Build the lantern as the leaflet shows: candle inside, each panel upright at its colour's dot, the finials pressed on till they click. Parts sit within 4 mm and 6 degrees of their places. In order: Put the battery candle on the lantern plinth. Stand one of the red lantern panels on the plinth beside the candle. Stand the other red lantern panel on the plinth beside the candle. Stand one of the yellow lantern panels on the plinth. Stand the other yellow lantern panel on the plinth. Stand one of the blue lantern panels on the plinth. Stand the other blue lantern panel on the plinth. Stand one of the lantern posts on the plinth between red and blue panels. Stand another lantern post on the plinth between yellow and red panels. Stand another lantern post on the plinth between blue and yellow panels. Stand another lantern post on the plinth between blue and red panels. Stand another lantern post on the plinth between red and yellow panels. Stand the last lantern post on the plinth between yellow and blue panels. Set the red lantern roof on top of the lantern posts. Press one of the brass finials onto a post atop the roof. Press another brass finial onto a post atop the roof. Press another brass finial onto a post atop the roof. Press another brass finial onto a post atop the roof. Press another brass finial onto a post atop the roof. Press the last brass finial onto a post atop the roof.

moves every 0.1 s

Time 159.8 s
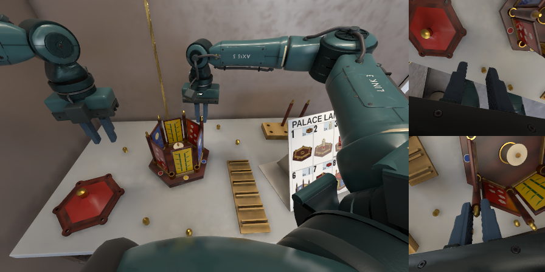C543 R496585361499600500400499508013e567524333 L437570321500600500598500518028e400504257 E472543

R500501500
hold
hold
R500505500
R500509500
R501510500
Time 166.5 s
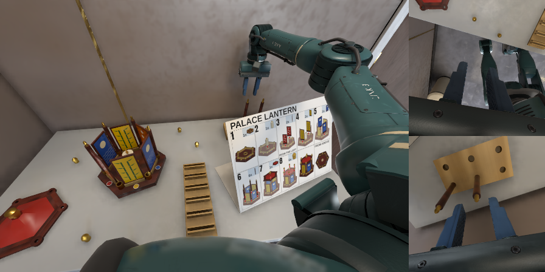C543 R547582405500600500400500500034e569531334 L423526276500600500598500518028e387492214 E472543

hold
R500500500
hold
R500501500
R500506500
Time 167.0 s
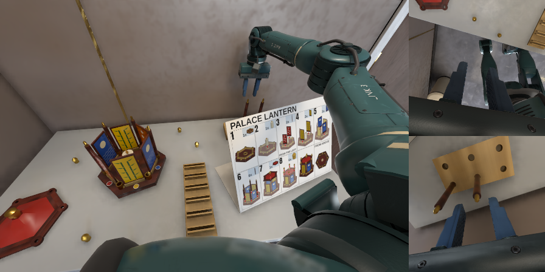C543 R547583406500600500400500500034e569531334 L423526276500600500598500518028e387492214 E472543

R500512500501500501500
R500518501
R501521501
R500518500
R500511500
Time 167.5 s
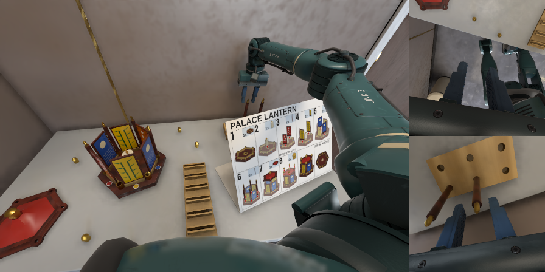C543 R547592406499600501400499500034e571535334 L423526276500600500598500518028e387492214 E472543

R500505500
hold
hold
R500500500500500500466
hold
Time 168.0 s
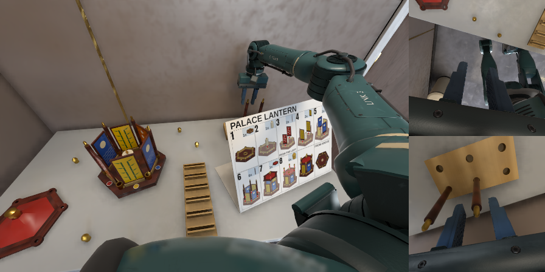C543 R547593406499600501400499500033e571535334 L423526276500600500598500518028e387492214 E472543

hold
hold
hold
hold
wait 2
R500496500
